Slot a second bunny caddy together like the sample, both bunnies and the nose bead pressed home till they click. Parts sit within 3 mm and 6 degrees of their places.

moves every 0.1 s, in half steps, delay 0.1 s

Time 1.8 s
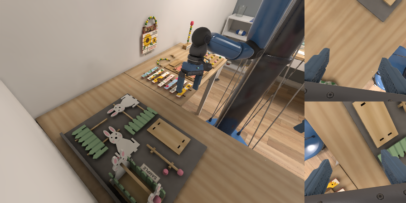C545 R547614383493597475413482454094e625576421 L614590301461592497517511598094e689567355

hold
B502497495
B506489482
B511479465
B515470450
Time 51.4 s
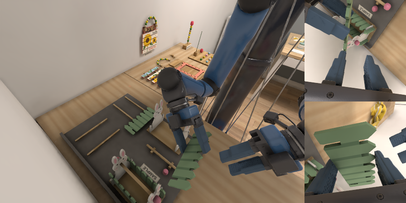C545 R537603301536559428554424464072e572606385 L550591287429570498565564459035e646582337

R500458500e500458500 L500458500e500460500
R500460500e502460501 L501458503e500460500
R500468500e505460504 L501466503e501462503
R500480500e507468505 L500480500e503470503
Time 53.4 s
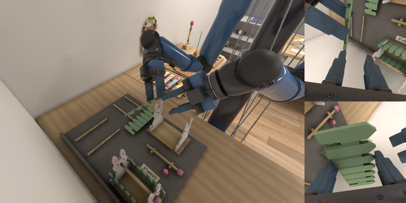C545 R503594352507559420537424447072e568596417 L510582334433570525545564438035e618571346

B495496431
R502498500 B495496438
B496497447
B496498457
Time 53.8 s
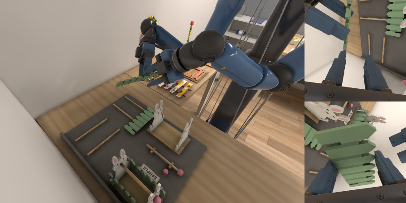C545 R494594382491559420526423441072e570596434 L497582364439570537533564431035e606571355

B498498469
L504498497 B499499481
hold
hold
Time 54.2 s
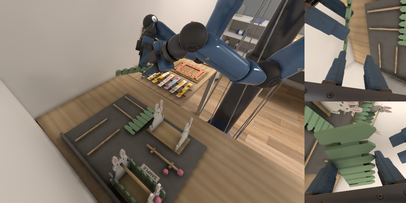C545 R492594393486559420522423439072e571596439 L494582374442570541528564429035e602571358

hold
hold
hold
hold
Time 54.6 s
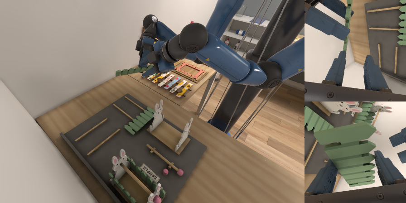C545 R492594392486559421522424439072e571596439 L495582373442570541528564429035e602571357

R504518499 L490512509
R505538497 L475528516
R500546498500502500500 L459548528
R494544499 L447560537
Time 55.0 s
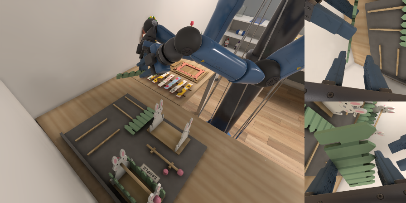C545 R493600392486559421522424439072e575596439 L489588377442570541528564429035e600569359

R494526501 L449560537502500500500
L458548531
R500500500 L469538524
L476530518
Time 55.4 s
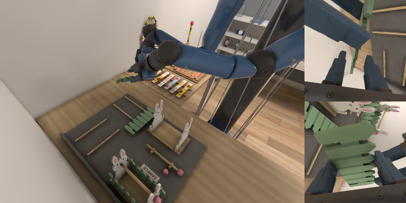C545 R491604392486559421521424439072e575596439 L480599384442570541528565429035e594562362

L484520512
L490512509
L495506505
hold
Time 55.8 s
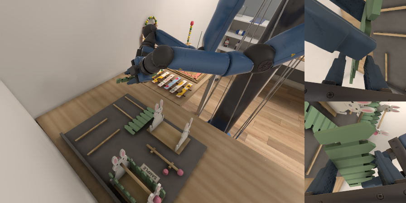C545 R492604392486559421521424439072e575596439 L477602386442570541528565429035e591559363

hold
hold
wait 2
L500498498
hold
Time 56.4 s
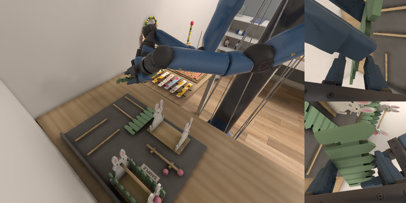C545 R492604392486559421521424439072e575596439 L477603386442570541528565429035e591559363

R500498498
hold
hold
L502500500500500500464
hold
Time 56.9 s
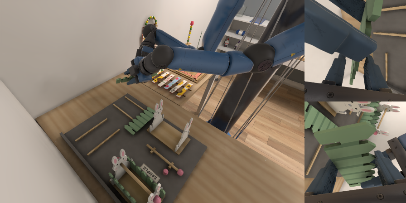C545 R492604391486559421521424439072e575596439 L477602386442570541528565429035e591559363

hold
hold
hold
hold
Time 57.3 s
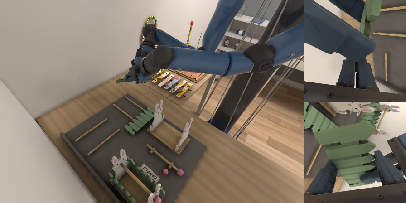C545 R492604391486559421521424439072e575596439 L477603385442570541528565429009e591559363

hold
hold
R500500502500500500521
hold
L500498500
L500498500
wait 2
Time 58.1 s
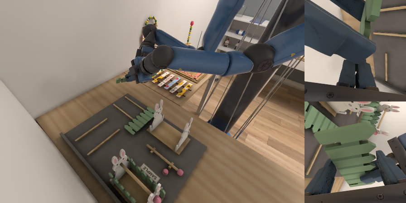C545 R491604392486559421521424439091e575596439 L477602386442570541528565429009e591559363

hold
hold
L506498492498502500500
L515498478497504503500
L540502470489514505500
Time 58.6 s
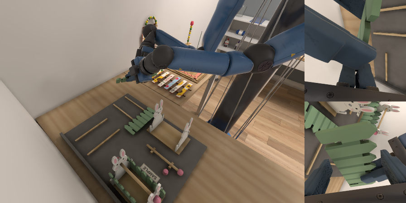C545 R491604392486559421521424439093e575596439 L478602384442570541527564428009e593561362

L573506468477528508500
R502496501 L597518477467540510500
R504490509 L611530492461546509500
R503496512505496503500 L613542502459548510500
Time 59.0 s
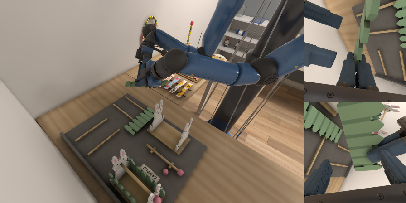C545 R492603392486559421521424439093e575596439 L495605378447575540505550414009e607576361

R499512502513490509500 L611552507459550508500
R495540481520482514500 L603562502460550505500
R491572455525476519500 L596572488462550503500
R490592441530472524500 L575576462463550501500
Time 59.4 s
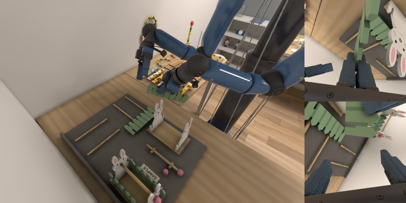C545 R491609390488566426533433434093e573596438 L518617379456583534469521407009e624587362

R493594436538470528500 L544572436467550498500
R495590435541470533500 L519558434474542496500
R493586436544472537500 L500536449483530498500
R490580439543476535500 L495518472489518498500
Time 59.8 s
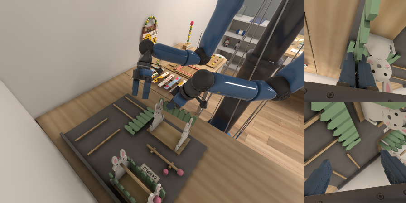C545 R490630376487582445561463430093e572595433 L527631366467590528440503420009e624587359

R485574438539480534500 L496506491
R486562448531484526500
R488544466521490518500
R491524481511494510500
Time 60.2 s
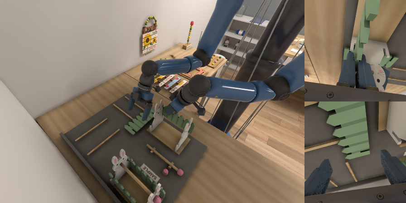C545 R486645364474590465575496434093e569594427 L526633364469591527435500424009e623586359

R496510493
hold
hold
hold
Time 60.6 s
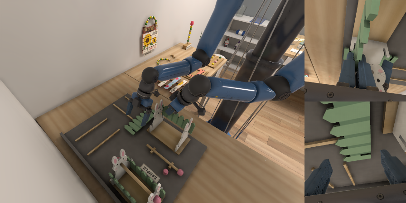C545 R486647362473591468577500436093e568594426 L526633364469591527436500424009e623586359

R500504498500502500500 L504504499498502499500
R497512497 L504510499497502497500
R494522491 L502510500
R491532488 L500508500500500498500
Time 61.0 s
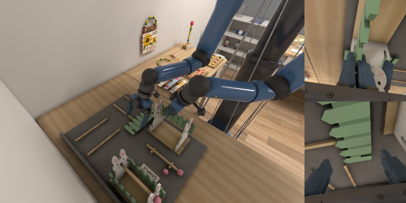C545 R485650361472591468576500435093e567594425 L526634364471592526435500424009e622586359

R489536488 L500510500
R489536488 L500514500
R494526491 L502518500
R497514495 L502522500
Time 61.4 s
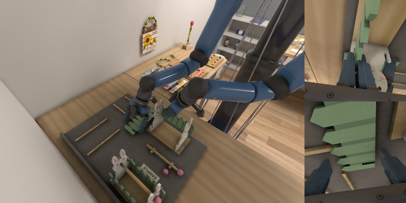C545 R483657359472591468576500435093e564592423 L526638364471592526435501424009e622586359

R500506498 L500528500
L500530500
L500530500
L500528500
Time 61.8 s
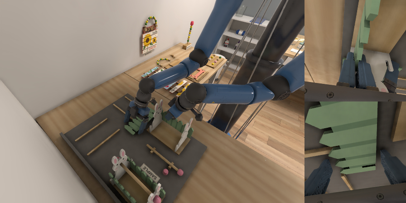C545 R482658358472591468576500435093e564592423 L526644364471592526435501424009e622586359

R500500500 L500520500
L500514500
L500508500
hold
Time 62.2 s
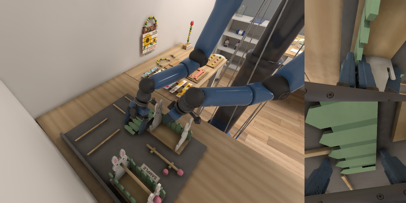C545 R482658358472591468576500435093e564592423 L526648364471592526435501424009e622586359

hold
R500500500500500500460 L502500500500500500527
R500500500500500500460
R500498500500500500460
hold
R500498500500500500460
R500500500500500500460
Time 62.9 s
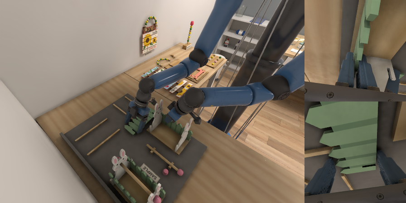C545 R482658358472591468576500435072e563592423 L526648364471592526435501424026e622586359

R500500500500500500490
R502500500500500500490
R502496500500500500490
R500492500
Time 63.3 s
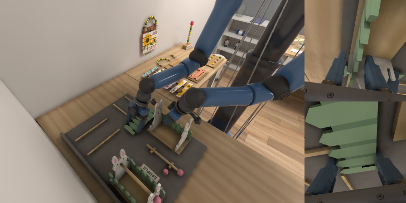C545 R483658358472591468576500435072e564592423 L526648364471592526435501424036e622586359

R498480500 L500494500
R494462499 L502482500
R485436497500500498500 L505462497502496501500
R474412494497502495500 L510438491505488505500
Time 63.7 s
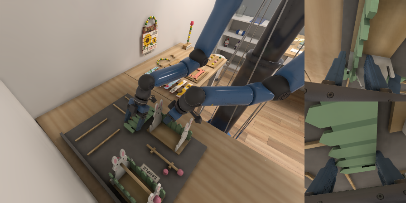C545 R481650358473591468576500435072e563592422 L527644363470592526436501423036e623587359

R467396489495508487500 L513420487510476508500
R464390486493516479500 L514408482515462513500
R468390477494522473500 L515404476518452516500
R476394467496528466500 L517404467521448518500
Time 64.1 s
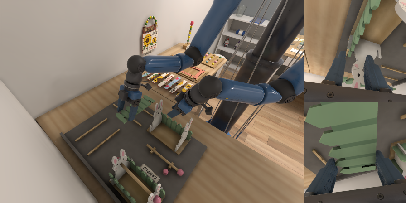C545 R473626355482592466567486427072e551586417 L530624359455586525458504409036e633591359

R495410454498538457500 L515412459521444520500
R519436440503546452500 L511420452521440520500
R543468432509548451500 L510430446522438522500
R563498427514548454500 L509440442520438524500
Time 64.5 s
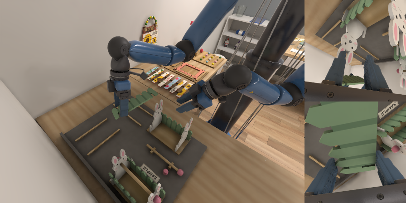C545 R477612342504595470532470410072e538574405 L533606349434574513499516401036e643594359

R576516431519548458500 L508450438518436524500
R585522433524548463500 L506458437518436524500
R588522436529546468500 L503464436516436525500
R588516438532546472500 L501468436517436527500
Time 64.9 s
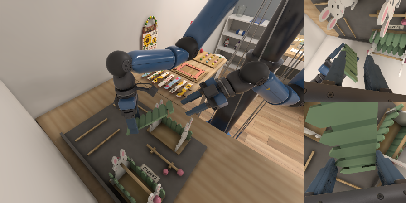C545 R495617327523596483491484402072e539567393 L534597335422561487540533415036e650596361

R585498441535548475500 L499468436517436529500
R581476444540548478500 L499470436515436527500
R570454448541546482500 L497470437515436529500
R552432459539544484500 L494470440516438531500
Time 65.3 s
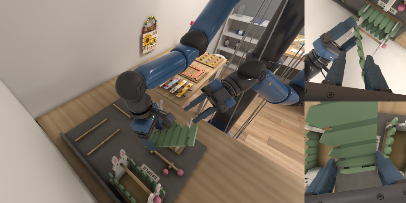C545 R512612315536593501457517412072e540553378 L533590321424548455565553446036e649596361

R533428474530534489500 L490474439513440530500
R517444486518516496500 L481480439513444528500
R505468495506506499500 L474492444511460520500
R500486498 L469508454506482509500
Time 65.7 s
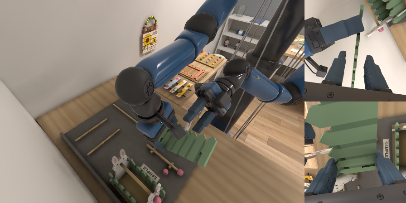C545 R517600311541591509444532423072e539541371 L529586308438539432568570479036e639593360

L473516465
L482512477
R502498500 L491506488
hold
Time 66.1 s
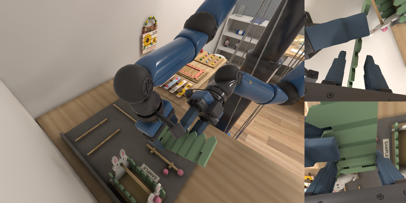C545 R517600310541591508444532423072e539541371 L525589302439540431568571481036e635592358

hold
hold
hold
hold
